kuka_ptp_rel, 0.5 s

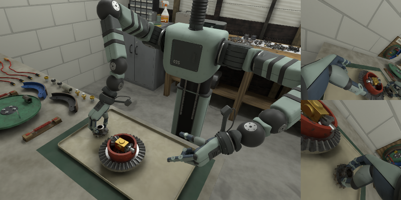R joints 124 13 29 112 38 22 8, 527 -165 32, 1 -1 -100, 99 -17 1, 27, tips 13 18 104, 21 57 106, 5 58 105, -8 34 53. L joints 102 70 62 105 5 -13 -6, 547 187 164, 3 -95 -30, -97 -10 22, 55, tips 13 7 104, 12 -86 105, 5 -36 62, -8 -34 55. Torso joints 728. Base. Camera 916 317 572, -71 -44 -55, -55 83 5

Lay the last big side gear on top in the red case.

R: PTP_REL {A1 7.26, A2 -2.04, A3 3.89, A4 0.40, A5 3.84, A6 -8.03, A7 2.58}
R: GRIP(11.8)
R: SET_thumb({thumb_x 0.1, thumb_y 1.1, thumb_z 0.0})
R: SET_ring({ring_x 0.0, ring_y 0.1, ring_z -3.3})
L: PTP_REL {A1 0.00, A2 0.13, A3 -0.02, A4 0.07, A5 -0.03, A6 -0.04, A7 -0.06}
L: GRIP(54.5)
